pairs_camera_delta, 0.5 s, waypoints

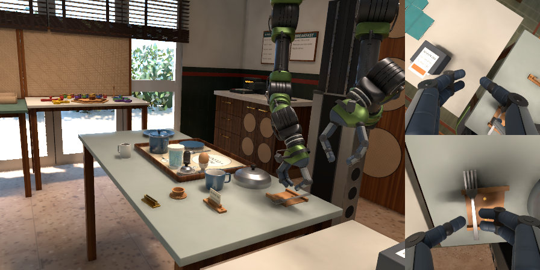R 301 179 1050, -5 97 23, -50 -22 83, 20, tips 0 -19 129, 12 18 130, -12 18 130. L 349 57 793, -25 95 -16, -86 -15 48, 26, tips 0 22 145, 12 -21 146, -12 -21 147. Base. Camera 448, 5 -97 -23

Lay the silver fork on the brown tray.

R: position x=-3 y=+36 z=+11 rotation rx=-0.4 ry=-0.5 rz=-0.1 thumb thumb_x=+0 thumb_y=+0 thumb_z=+0 index index_x=+0 index_y=+1 index_z=+0 middle middle_x=+0 middle_y=+1 middle_z=+0 | L: position x=+0 y=+0 z=+0 grip=+1 thumb thumb_x=+0 thumb_y=+0 thumb_z=+0 index index_x=+0 index_y=-1 index_z=+0 middle middle_x=+0 middle_y=+0 middle_z=+0 | base forward=+0 left=+0 turn_left=+0.0
